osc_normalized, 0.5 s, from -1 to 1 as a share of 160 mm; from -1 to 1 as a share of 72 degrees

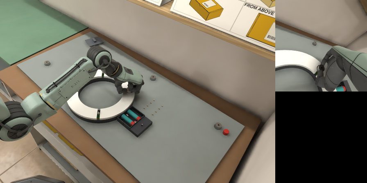R 660 -88 808, 1 0 -100, 88 -48 0, 11, tips 22 35 129, 23 76 131, 8 54 75, -13 52 67. Base. Camera 168 -549 1510, 53 45 -72, 68 -73 5

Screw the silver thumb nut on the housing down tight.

[-0.017, 0.007, -0.001, 0.000, 0.000, -0.520, 1.00, 0.000, 0.000, 0.000, 0.000, 0.000, 0.000, 0.000, 0.000, 0.000, 0.000, 0.000, 0.000, 0.000, 0.000, 0.000]
